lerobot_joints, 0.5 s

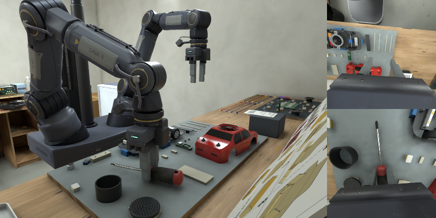R joints -8 43 0 78 -22 64 4, 557 -171 36, 0 0 -100, -24 97 0, 26. L joints -9 11 1 89 -20 84 12, 429 238 218, 0 0 -100, 1 100 0, 52. Torso joints 404. Base. Camera 882 -495 298, -64 74 -23, 76 65 -1
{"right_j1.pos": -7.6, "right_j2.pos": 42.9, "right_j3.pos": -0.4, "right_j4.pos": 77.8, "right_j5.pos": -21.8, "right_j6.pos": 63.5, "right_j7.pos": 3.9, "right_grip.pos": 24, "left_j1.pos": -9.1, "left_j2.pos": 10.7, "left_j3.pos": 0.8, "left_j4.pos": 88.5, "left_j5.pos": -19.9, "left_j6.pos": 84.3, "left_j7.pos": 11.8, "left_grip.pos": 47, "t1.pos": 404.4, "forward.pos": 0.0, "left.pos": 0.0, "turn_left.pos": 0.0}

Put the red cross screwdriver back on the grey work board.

{"right_j1.pos": -7.5, "right_j2.pos": 43.4, "right_j3.pos": -0.5, "right_j4.pos": 78.1, "right_j5.pos": -21.9, "right_j6.pos": 62.7, "right_j7.pos": 4.1, "right_grip.pos": 0, "left_j1.pos": -9.1, "left_j2.pos": 10.8, "left_j3.pos": 0.8, "left_j4.pos": 88.5, "left_j5.pos": -19.9, "left_j6.pos": 84.4, "left_j7.pos": 11.8, "left_grip.pos": 47, "t1.pos": 404.5, "forward.pos": 0.0, "left.pos": 0.1, "turn_left.pos": 0.0}
